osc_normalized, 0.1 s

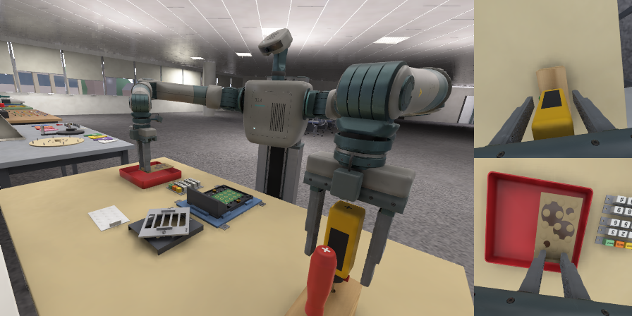R 511 -387 71, 0 1 -100, 19 98 1, 29. L 761 364 131, 0 0 -100, 25 97 0, 77. Base. Camera 1103 350 376, -85 -44 -27, -47 88 5

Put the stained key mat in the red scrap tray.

[-0.002, -0.056, -0.005, 0.003, 0.000, 0.000, 0.71, 0.000, -0.002, 0.001, 0.000, 0.000, 0.000, -0.20, 0.000, 0.000, 0.000]
